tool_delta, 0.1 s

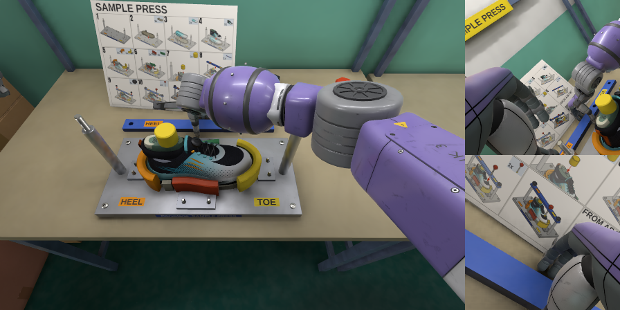R -105 476 459, -7 100 0, 0 0 100, 56, tips 15 11 124, 22 82 126, 4 82 125, -13 83 121. L -313 176 205, 20 94 28, -54 35 -77, 35, tips 15 -22 125, 21 -72 125, 4 -72 125, -12 -72 122. Base. Head 0 54. Camera 493, 0 81 58, 100 0 0

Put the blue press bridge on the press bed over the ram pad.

R500501501500500500488t500508500i499492500m500492500r500491500 L500500500500500500501t500500500i500500500m500500500r500500500 B500500500
